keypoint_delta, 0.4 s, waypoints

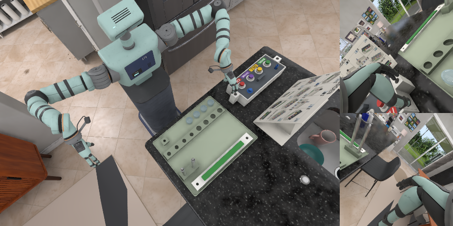R -435 715 151, 0 100 0, 44 0 -90, 81, tips 13 -10 103, 18 89 104, 3 90 105. L 229 871 547, 1 100 -1, -60 1 80, 56, tips 12 -5 105, 20 -74 106, 6 -74 105. Base. Camera 1904, -12 90 42, 99 13 0

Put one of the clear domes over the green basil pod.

R500500500 L401551458498499507500501497t500501500i500500500m500499500 B500500500
